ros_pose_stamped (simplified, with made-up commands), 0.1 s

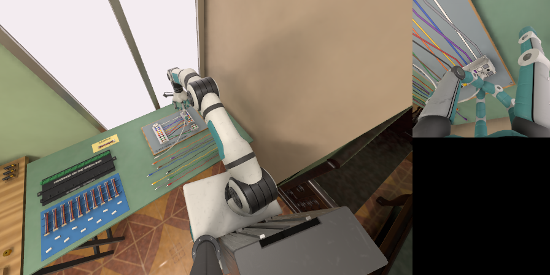R 733 112 70, -13 -4 -99, 30 -95 0, 0, tips 0 -7 132, 98 -32 140, 6 5 131, -6 7 134, -99 -32 140. Base. Camera 10 167 832, 50 -16 -85, -29 -96 0
pose: {position: {x: 0.7329, y: 0.1125, z: 0.0697}, orientation: {x: 0.986, y: 0.153, z: -0.068, w: 0.011}}
gripper: {position: 0.0004}
thumb: {thumb_x: 0.0000, thumb_y: -0.0071, thumb_z: 0.1316}
index: {index_x: 0.0982, index_y: -0.0322, index_z: 0.1404}
middle: {middle_x: 0.0059, middle_y: 0.0054, middle_z: 0.1315}
ring: {ring_x: -0.0065, ring_y: 0.0069, ring_z: 0.1338}
little: {little_x: -0.0989, little_y: -0.0322, little_z: 0.1399}
base: {forward: 0.0000, left: 0.0000, turn_left: 0.000}

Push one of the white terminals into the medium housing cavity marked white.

pose: {position: {x: 0.7324, y: 0.1121, z: 0.0675}, orientation: {x: 0.986, y: 0.153, z: -0.068, w: 0.011}}
gripper: {position: 0.0000}
thumb: {thumb_x: 0.0000, thumb_y: -0.0033, thumb_z: 0.1286}
index: {index_x: 0.0957, index_y: -0.0311, index_z: 0.1419}
middle: {middle_x: 0.0025, middle_y: 0.0035, middle_z: 0.1294}
ring: {ring_x: -0.0022, ring_y: 0.0029, ring_z: 0.1295}
little: {little_x: -0.0972, little_y: -0.0314, little_z: 0.1412}
base: {forward: -0.0002, left: 0.0002, turn_left: 0.000}
